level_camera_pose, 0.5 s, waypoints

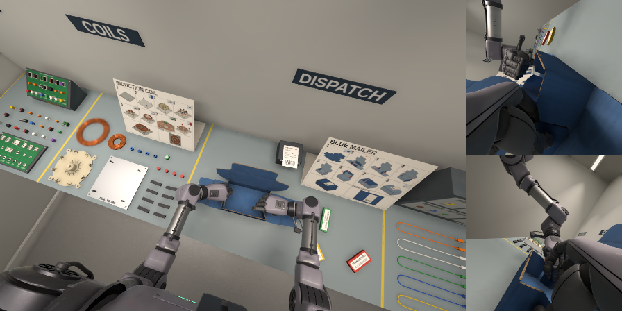R 117 866 71, -57 82 6, -80 -57 20, 29, tips 15 16 108, 24 76 109, 5 44 74, -11 40 66, -27 38 59. L -35 893 161, 34 83 44, -93 22 30, 0, tips 15 -42 123, 21 -53 125, 5 -55 124, -12 -43 56, -28 -40 51. Base. Camera 1788, 0 93 36, 100 0 0
R529717268443582506420443520029t500500500i500500500m500500500r500500500l500500500 L491723290534583544407522530000t500500500i500500500m500500500r500500500l500500500 B500500500

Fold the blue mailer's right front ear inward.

R518718262445582487417446514028t501501500i501500500m500499500r500501500l500500499 L491725290534584543407522530000t507473487i499517492m500516491
